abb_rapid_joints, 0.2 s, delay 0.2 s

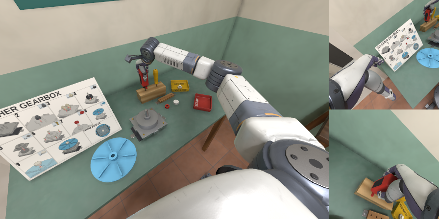R joints 81 34 -76 68 61 -63 32, 743 -223 175, 0 0 -100, 100 8 0, 36, tips 15 21 124, 21 72 125, 4 72 125, -13 69 122, -28 68 109. L joints -31 75 75 117 102 -96 16, 357 438 360, -4 -21 -98, -99 13 1, 96, tips 15 12 123, 21 -106 124, 4 -106 125, -13 -107 122, -28 -104 102. Torso joints 686. Base. Head -28 48. Camera 119 -37 596, 59 -31 -74, -47 -88 0
T_ROB_R: MoveAbsJ [80.7,34.0,-75.9,67.7,61.0,-62.9,31.6], vmax, fine, tool0;
T_ROB_R: g_MoveTo 36.2;
T_ROB_R: Set_thumb [15.5,20.7,124.2];
T_ROB_R: Set_index [20.9,71.8,125.5];
T_ROB_R: Set_middle [3.7,72.0,125.3];
T_ROB_R: Set_ring [-12.9,68.9,121.9];
T_ROB_R: Set_little [-27.9,67.7,109.4];
T_ROB_L: MoveAbsJ [-31.1,75.0,74.9,117.2,102.1,-95.8,16.1], vmax, fine, tool0;
T_ROB_L: g_MoveTo 96.0;
T_ROB_L: Set_thumb [15.0,12.0,123.1];
T_ROB_L: Set_index [21.1,-105.7,124.2];
T_ROB_L: Set_middle [4.0,-106.2,125.3];
T_ROB_L: Set_ring [-12.6,-106.9,121.5];
T_ROB_L: Set_little [-28.2,-104.4,102.2];
Set_torso [686.0];
Set_base [0.0,0.0,0.0];
Set_head [-28.0,48.1];

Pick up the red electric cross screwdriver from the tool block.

T_ROB_R: MoveAbsJ [80.9,34.0,-75.8,67.6,61.1,-63.0,31.5], vmax, fine, tool0;
T_ROB_R: g_MoveTo 21.3;
T_ROB_R: Set_thumb [16.2,53.2,113.6];
T_ROB_R: Set_index [20.2,53.4,120.5];
T_ROB_R: Set_middle [4.7,63.0,122.3];
T_ROB_R: Set_ring [-12.6,64.1,120.2];
T_ROB_R: Set_little [-27.8,67.6,109.4];
T_ROB_L: MoveAbsJ [-15.6,74.5,54.2,113.1,107.6,-90.7,14.3], vmax, fine, tool0;
Set_torso [684.6];
Set_base [0.0,0.1,0.0];
Set_head [-27.9,48.1];
